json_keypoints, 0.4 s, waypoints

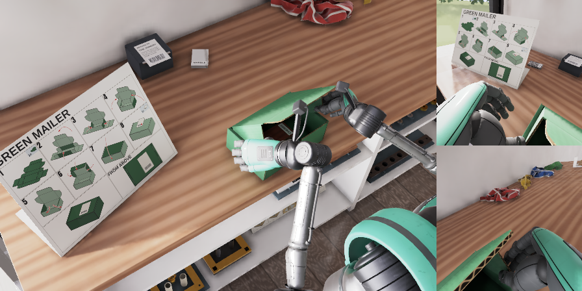R 543 -114 967, 65 31 -69, 45 -89 2, 1, tips 15 32 125, 21 50 124, 4 46 124, -12 46 121, -28 49 109. L 502 150 1002, 58 -29 -76, -46 -89 -2, 40, tips 17 -13 124, 21 -71 124, 4 -65 124, -13 -67 121, -28 -69 110. Base. Camera -79 602 1924, 53 -32 -78, -53 -85 -1
{"right": {"points": [465.5, -151.4, 1050.3, 538.8, -104.7, 967.0, 548.2, -123.4, 967.3], "thumb": [15.0, 32.3, 124.9], "index": [20.6, 50.0, 124.0], "middle": [4.0, 46.4, 124.4], "ring": [-12.2, 46.4, 120.9], "little": [-27.7, 49.2, 109.0]}, "left": {"points": [431.9, 184.7, 1093.4, 487.8, 123.4, 1001.6, 515.7, 176.6, 1002.7], "thumb": [16.9, -12.5, 124.2], "index": [21.0, -70.7, 123.8], "middle": [3.9, -64.6, 124.2], "ring": [-13.0, -67.1, 121.2], "little": [-28.2, -69.3, 109.8]}, "base": [0.0, 0.0, 0.000]}

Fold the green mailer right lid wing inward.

{"right": {"points": [466.9, -153.8, 1048.8, 540.4, -108.1, 965.0, 549.3, -126.0, 965.5], "thumb": [15.7, 40.9, 122.5], "index": [20.5, 49.8, 123.9], "middle": [4.0, 46.1, 124.3], "ring": [-12.7, 47.0, 120.9]}, "left": {"points": [450.8, 196.6, 1147.1, 479.7, 139.6, 1037.6, 533.9, 198.7, 1051.4], "thumb": [14.9, -8.6, 124.0], "index": [21.0, -83.9, 125.0], "middle": [3.8, -84.4, 125.6], "ring": [-12.4, -85.3, 121.4], "little": [-27.1, -86.3, 108.8]}, "base": [0.0, 0.1, 0.000]}
